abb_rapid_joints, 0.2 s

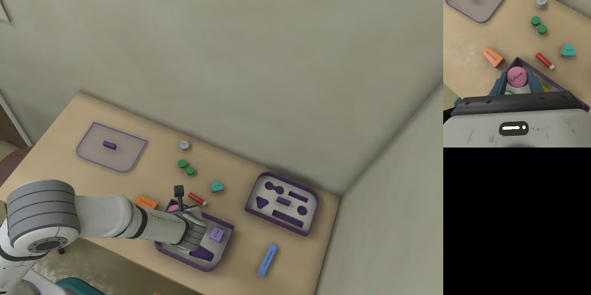R joints 43 29 117 -128 -47 -130, 489 -224 78, 39 42 -82, 72 -69 0, 43. Torso joints 505. Base. Camera 138 -457 1140, 49 18 -85, 47 -88 9
MoveAbsJ [42.9,29.0,117.0,-128.4,-47.0,-129.6], vmax, fine, tool0;
g_MoveTo 42.9;
Set_torso [504.9];
Set_base [0.0,0.0,0.0];

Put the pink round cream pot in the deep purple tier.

MoveAbsJ [42.9,31.5,116.3,-127.0,-45.3,-131.1], vmax, fine, tool0;
g_MoveTo 33.5;
